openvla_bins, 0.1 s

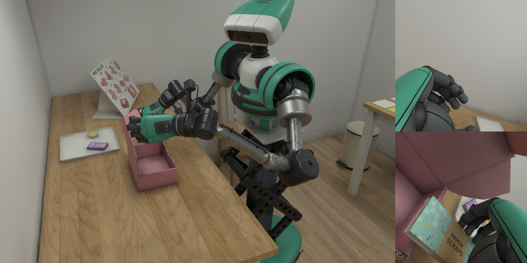R -206 -13 1378, -14 68 72, -94 14 -32, 51, tips 14 13 124, 22 79 126, 4 79 126, -13 72 122, -28 74 109. L -161 -38 912, -47 -16 87, 87 -24 43, 32, tips 15 -23 124, 21 -70 125, 4 -70 125, -13 -70 121, -27 -73 109. Base. Camera 1605, -2 -88 -47

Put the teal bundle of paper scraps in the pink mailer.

134 137 112 128 128 128 97 128 128 128 128 128 128 128 128 128 128 128 128 128 128 128 128 128 128 128 128 128 86 128 128 128 128 128 128 128 128 128 128 128 128 128 128 128 128 128 128
